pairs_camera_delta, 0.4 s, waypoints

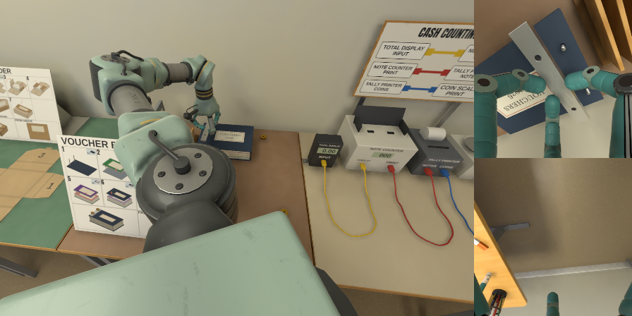R 436 799 -136, 0 68 73, 71 -52 48, 142, tips 0 -101 134, 88 51 134, -88 50 134. L -110 -112 843, 1 69 73, -99 -9 10, 22, tips 0 23 133, 15 -9 132, -14 -9 132. Base. Head 72 47. Camera 640, 0 -68 -74

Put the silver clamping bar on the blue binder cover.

R: position x=+0 y=+0 z=+0 rotation rx=+0.1 ry=+0.0 rz=+0.0 index index_x=-1 index_y=-1 index_z=+0 middle middle_x=+0 middle_y=+0 middle_z=+0 | L: position x=-19 y=+1 z=+18 rotation rx=+0.6 ry=-0.7 rz=-0.4 grip=-15 thumb thumb_x=+0 thumb_y=-5 thumb_z=-3 index index_x=+0 index_y=+3 index_z=-1 middle middle_x=+0 middle_y=+4 middle_z=-1 | base forward=+0 left=+0 turn_left=+0.0 | head pan=-0.2 tilt=+0.0
